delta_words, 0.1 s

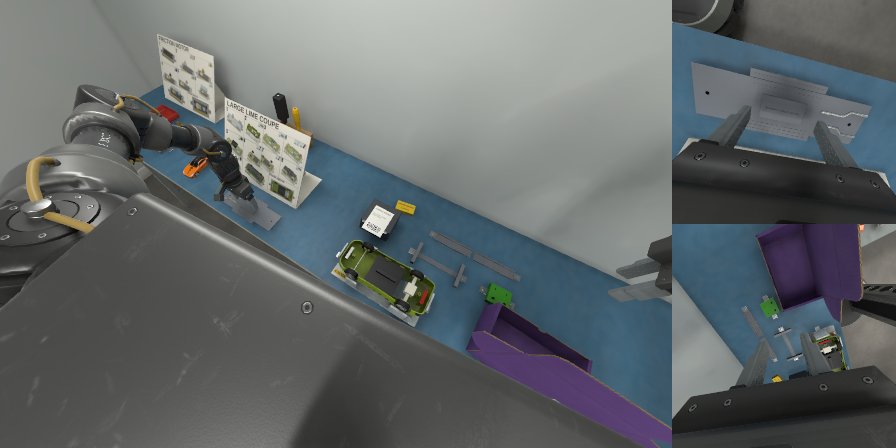R 509 396 103, 0 100 0, -70 0 -71, 45. L -359 742 519, 0 100 0, -84 1 54, 88. Base. Camera 1617, 0 87 49, 100 0 0

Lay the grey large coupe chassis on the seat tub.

R right 1 away 1 L right 1 down 19 tipaway 0 B500500500
